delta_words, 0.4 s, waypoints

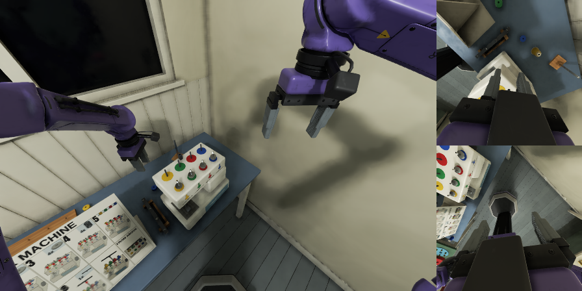R 160 198 261, 0 100 0, 100 0 3, 94. L -303 455 376, 1 100 1, 1 -1 100, 36. Base. Camera 1465, 0 68 73, 100 0 0

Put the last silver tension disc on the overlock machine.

R right 0 tipaway 0 L left 143 down 70 near 44 ccw 9 B500500500
